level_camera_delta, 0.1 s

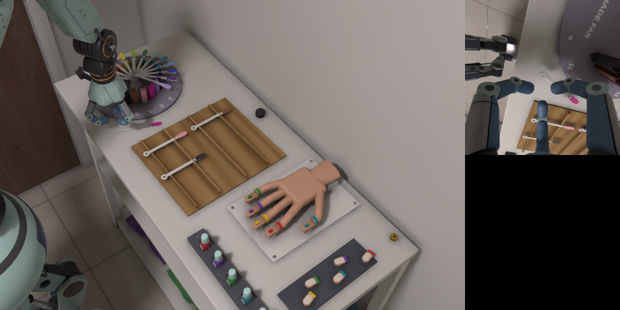R -305 978 929, 0 100 0, 90 0 43, 30, tips 0 -23 133, 20 11 132, -20 12 133. Base. Camera 1829, 0 77 64, 100 0 0

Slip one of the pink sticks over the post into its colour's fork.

R500503500500500500499t500501500i500500500m501500499 B500500500
